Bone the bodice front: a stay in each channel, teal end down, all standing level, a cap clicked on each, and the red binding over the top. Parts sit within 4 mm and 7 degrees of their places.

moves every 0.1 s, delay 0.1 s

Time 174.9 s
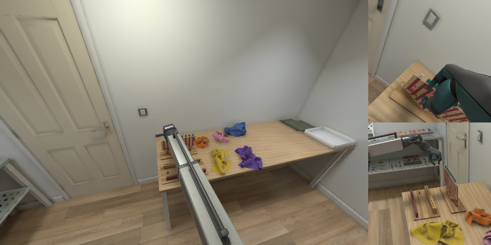C530 R465661448499600508476492597004t515531622i516564622m507536585r491531575l482532566e485614397

R503534464m500500502
R502536467
R502538466
R503537466
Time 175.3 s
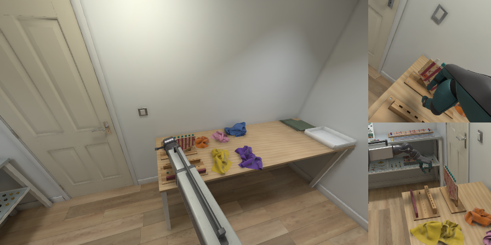C530 R466679429499600508476492597003t515531622i516564622m507536587r491532578l482532570e488629376

R503537468
R502539473
R501540480
R501533489
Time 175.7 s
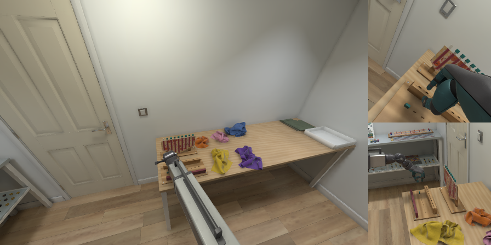C530 R467696417499600508476492597003t515531622i516564622m507536587r491532578l482532570e489643365

R501523496
R501512499
R501503501
hold
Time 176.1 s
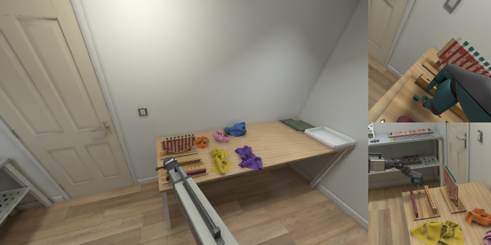C530 R467702415499600508476492597003t515531622i516564622m507536587r491532578l482532570e489648364

hold
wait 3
R500508501
R500516501500499500500
R501522501
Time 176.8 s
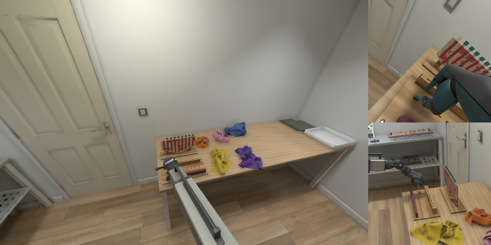C530 R467705415499600507476493597003t515531622i516564622m507536587r491532578l482532570e489651364

R501523501t500501500i499503500
R501520500t500505500i500499500
R500514500i500499500
R501507499t500504500i500499500
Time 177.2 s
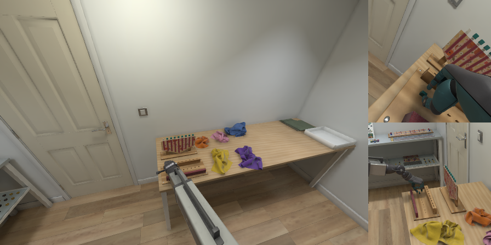C530 R467714415499600507475493597001t515534622i515564622m507536587r491532578l482532570e489658364

R501502499t500504500i500498500
Ri501496499
R501500500t500504500i501495499
Rt500504500i500497500
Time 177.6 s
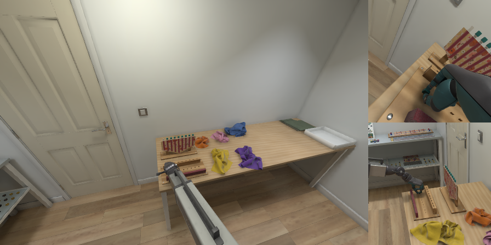C530 R467715415499600507475493597000t515538622i516560622m507536587r491532578l482532570e489659364

Rt500504500i499508501
Rt500505500
Rt501508496i501492498m500500499
Rt502522489i504474492m500498496r500499496l501499498
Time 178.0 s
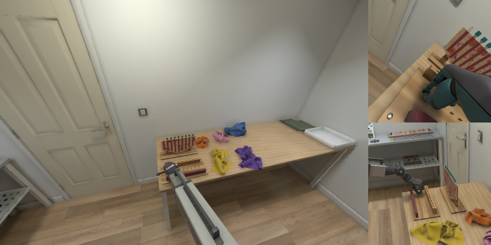C530 R468715415499600507475493597000t515539623i515566623m507537588r491532578l482532570e489659364

Rt499504500i500499500m500499499r500499500l500500501
Rt501510496i501496499m500499499r500499499l501500500
Rt503524487i503481493m500498496r500499496l501500498
Rt505535476i506467485r500499496l501499496
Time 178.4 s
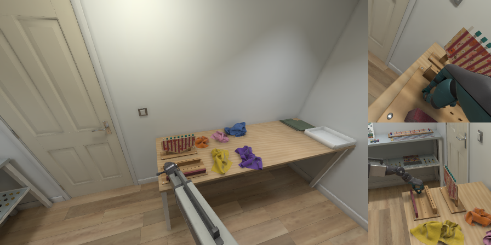C530 R468715415499600507475493597000t516542622i516560622m506537587r492531577l482532569e489659364

Rt505533478m500498496r500499496l501499496
R500498501t504531482i506470487m500498496r500499496l502500496
R500489501t503526486i505475490m500498496r500499496l502500496
R501477501t502523488i503479492m500498496r500499496l501500496
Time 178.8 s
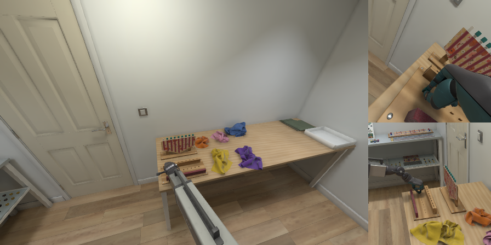C530 R467714415499600507475493597000t516544621i516559622m506537583r492530572l483531563e489657364

R501464503t502520490i503482494m500498496r500499496l500499496
R499456508500500501500t502518491i499484494m501499496r500499496l500500497
R497455516t505516493i494486495m501499496r500499496l500500497
R496457523t507516493i499487495m501499496r500500496
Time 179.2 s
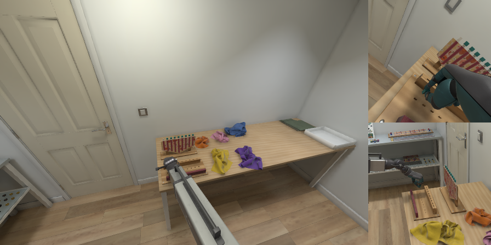C530 R467697417498600508475492597000t513544621i518559622m506537581r492528568l483531558e489642366

R494459529t507515493i501487496m500499496
R493462532t506515493i501488496m500499496r500501497
R493463533m500499496
R493463532t505514494i501488497m500499496
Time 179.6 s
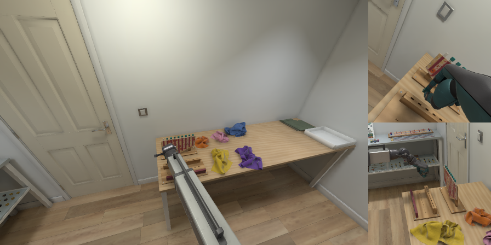C530 R464679430499600507475493597000t515543621i516560622m506536577r492529565l483531557e486628379

R493462532
R493462533m500499497
R493465535m501498498
R492471537m501498498
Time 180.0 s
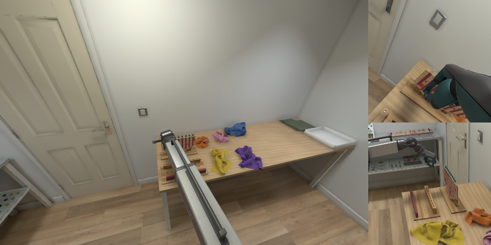C530 R460663444499600507475493597000t515543621i516560622m506535573r492529564l483531556e482614394

R491482541t505514494m500499498
R491493541i502489497m500499497
R494506529
R497513515
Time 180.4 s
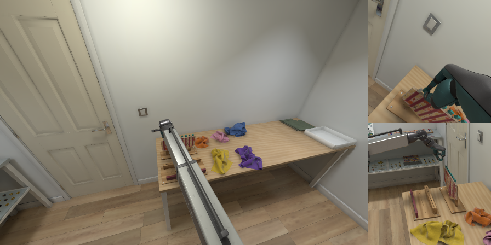C530 R456656461499600507475493597000t516543621i516560622m507533571r492529564l483531556e477610409

R499509505
hold
hold
hold
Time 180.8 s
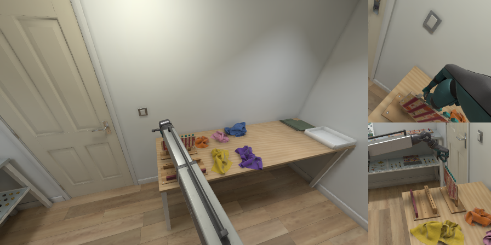C530 R456660463498600507475493597000t516543621i517560622m507533570r492529564l483531556e477612410

hold
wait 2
R502505501500493500500
R502510501500487500500
R502511501500491500500
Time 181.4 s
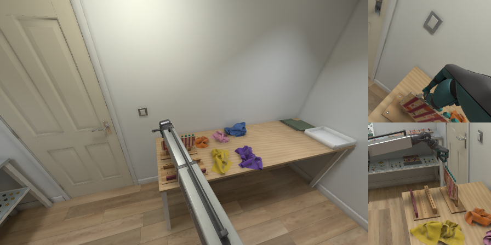C530 R456661463498600507469492595000t516543621i517560622m507533570r492529564l483531556e480614411

R502509500
R501505500
hold
hold
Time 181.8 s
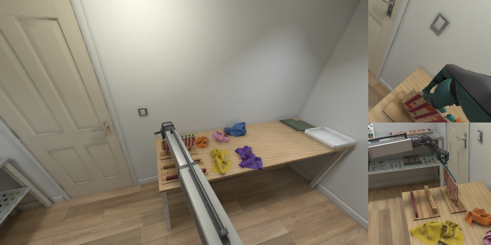C530 R456664463498600507464493593000t516543621i517560622m507533570r492529564l483531556e480617412

R501504501t505517492i502485495m500499500l501500501
R501508501t506528484i504473489m500500501l501500502
R501510500t507533479i506466484
R500509500t507534478i506466483l500500501
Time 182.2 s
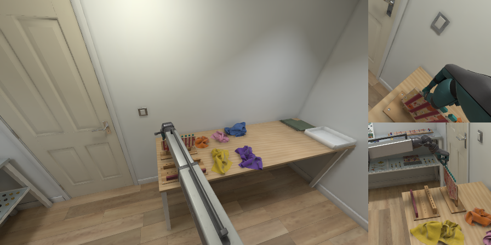C530 R456667463498600507464492593000t516544621i517560622m507533571r492529564l483531557e480619412

R500508500t507533479i506465483m500499499
Ri507465483
Rl501500500
hold
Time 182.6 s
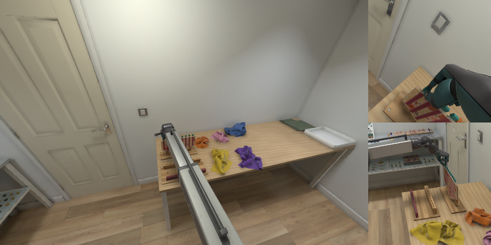C530 R456667463497600508464492593000t516545621i516560622m507533571r492529564l483531557e480620412

R501506501t506525486i505473489m500500499
R501502501500500500500t502509496i502490497m500500499r500500499l500500501
R501499501t500499500i500501500m500500501r500500501
R501499501m500500501r500500501
Rm500499500r500500499
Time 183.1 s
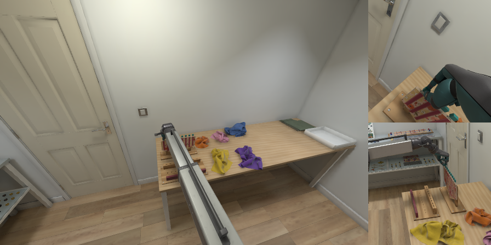C530 R456667463497600508464492593000t516543621i516562622m507533571r492529565l483531557e480619412

Rt500500499i499500500m500500499r500500499
Rt500498499i499502500
Rt500490500i499506501m500501503r500500503l500500502
R501498500t500484501i500510501m500499507r499501507l500501505
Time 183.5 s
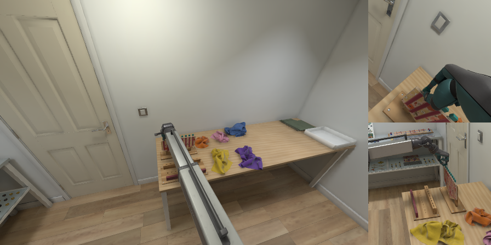C530 R456667463497600508464492593000t516541620i516564622m507533571r493529565l483531557e481619411

R502488498i500507500m500501508r499501505l500501510
R506479494499500500500i500503500m500500508r499502508l500501509
R519481483497504499500i500499500m500500506r500502507l500501507
R531489472495508498500i500498500m499501505r500501503
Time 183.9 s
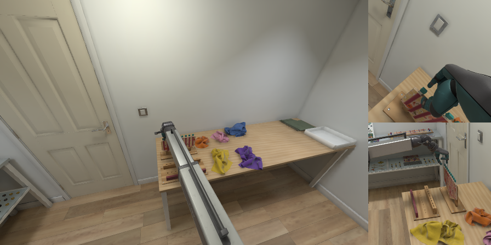C530 R458661461498600507465493593011t516527621i515572623m507533580r492530575l482531567e483613408

R537500465495508498500r500500502
R537508464496507499500m500501502l500501502
R536516464t499500501m500501502
R534522464m500501502
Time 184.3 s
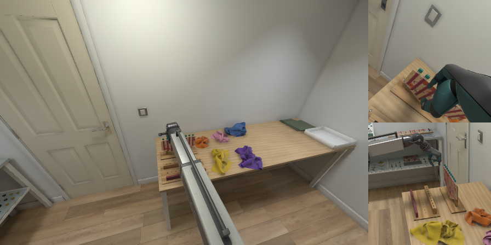C530 R474662445500600501475499597011t516526621i516570623m506534584r492531578l482532570e494614393

R533524465m500502501l500500501
R533525465m500502501
R532525465m500501501
R532525465
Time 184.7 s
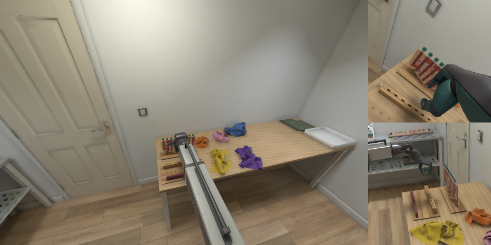C530 R486671432500600501476499597012t515526622i516570623m506536586r492531578l482532570e504621381

R532525466
R531526467
R528530470
R522533476
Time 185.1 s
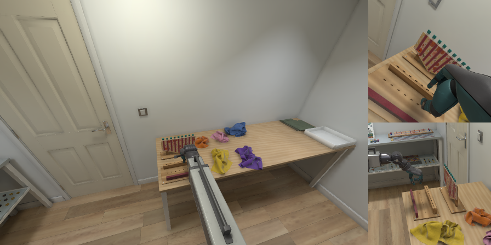C530 R502684414500600501475499597012t515526622i515570623m506536587r492531578l482532570e519633362

R514530486
R505523495
R501513499
hold
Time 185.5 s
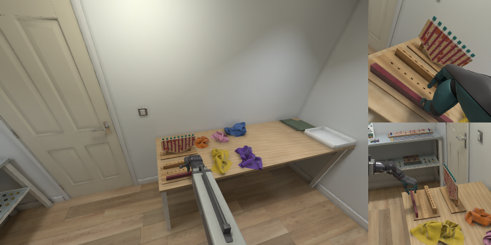C530 R507696409500600501475499597012t515526622i515569623m506536587r492531578l482532570e521641358

hold
R501500501
hold
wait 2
R500511501
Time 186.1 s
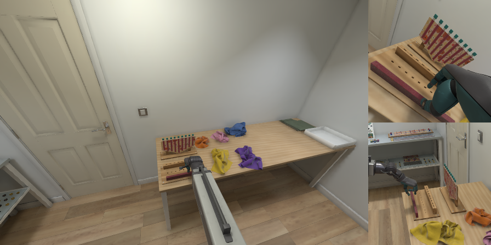C530 R507696409500600501475499597012t515526622i515569623m506536587r492531578l482532570e521641358

R500522502
R500531502
R500535501500501499500
R500529501
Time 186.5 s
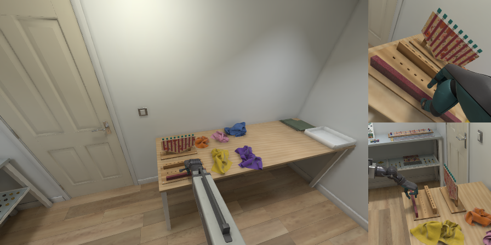C530 R507707409501600501476500597012t515526622i515570623m506536587r492531578l482532570e521651359

R500520501
R500510500
R500503500
hold
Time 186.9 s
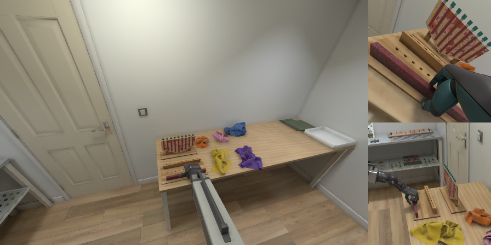C530 R507714409501600501476500597012t515526622i515569623m506536587r492531578l482532570e521656359

Rt500503500
Rt500506500i500496500
Rt500506500
Rt500506500i500496500
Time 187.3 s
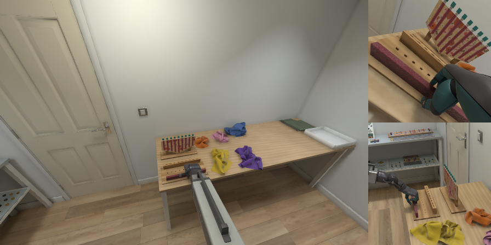C530 R507714409501600501476500597005t515531622i515567623m506536587r492531578l482532570e521656359

Rt500505499i500496499
Rt500505499i500495499
Rt500504500i500498500
Rt501502499i500502500
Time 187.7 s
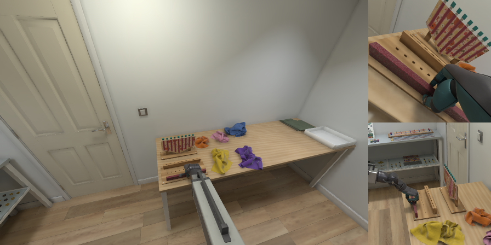C530 R507714409501600501476500597000t515535622i516564622m506536587r492531578l482532570e521656359

Rt501508496i501494499m500499497r500499497l501500498
Rt502514493i503485496m500498496r500499496l501499496
Rt502515493i503482495m500498496r500499496l502499496
Rt501516494i502482495m500498496r500499496l502499496
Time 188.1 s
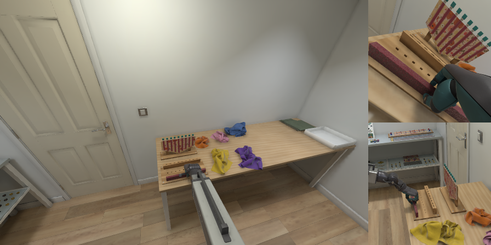C530 R507714409501600501476500597000t515538621i517562622m506534583r492530575l483531567e521656359

Rt502516494i502483495m500498496r500499496l502500496
Rm500499496r500499496l501499496
Rm500499496r500499496l501499496
R500498501m500499496r500499496l500499496
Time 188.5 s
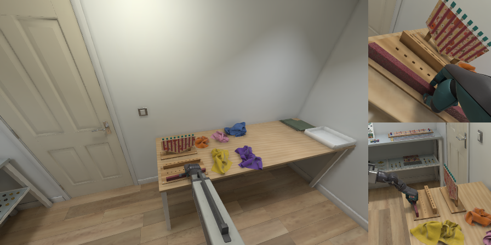C530 R507714409501600501476500597000t515537621i516562622m506533578r492529571l484530562e521656359

R500488503m500499496r500499496
R499475506m500499496r500499496
R498461511m500499496r500500496l500501499
R497453516
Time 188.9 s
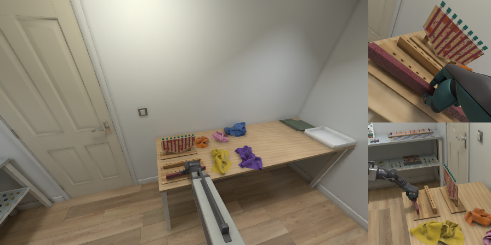C530 R506703411501600501476500597000t515537621i516562622m507532573r492528567l483530558e520647361

R495453523504500501500m500500497l500501499
R492455528508500503500
R491457532510500503500m500501498r500501497
R491460534510499502500
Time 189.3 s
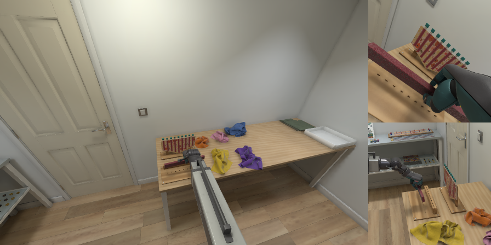C530 R503683423498599510476490597000t515537621i516562622m507532570r492528565l483531557e518633368

R490461535510499503500
R490461536510500503500
R490462536510500503500
R490464537511500503500
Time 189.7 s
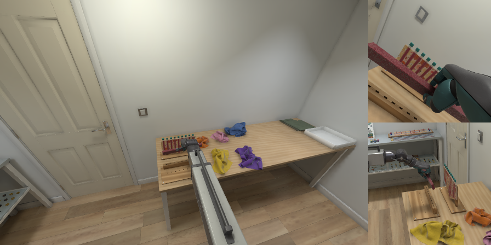C530 R498667437495597523476477594000t515537621i516562622m507532570r492529564l483531557e516625375

R490471541509500502500
R489478546506500501500
R488489549503500501500
R488498548
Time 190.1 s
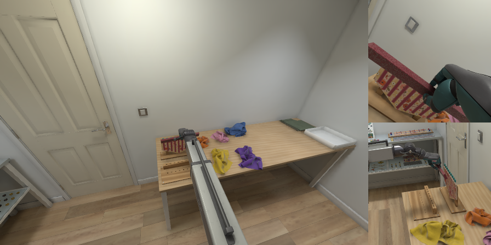C530 R493655456493594533477466591000t515537621i516562622m507532570r492529564l483531557e513618388

R492507535
R496512519
R499509507
R500504502
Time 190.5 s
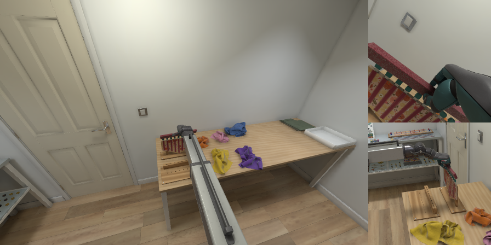C530 R490659469492594533477466591000t515537621i516562622m507532570r492529564l483531557e509621403

hold
hold
hold
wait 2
R500501500501501500500
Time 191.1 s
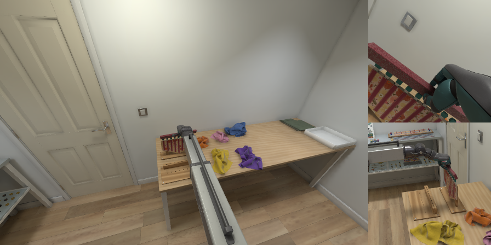C530 R490659469492594533477466591000t515537621i516562622m507532570r492529564l483531557e509621403

R499503500501503501500
R499505499500504502500
R500505500500503501500
R500505500
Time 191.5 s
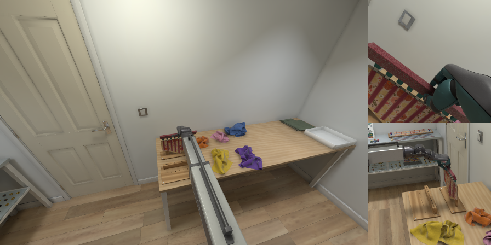C530 R489661469492593535482465592000t515537621i516562622m507532570r492529564l483531557e508623402

R500506500
R500506501t504516494
R500504502
R500502504
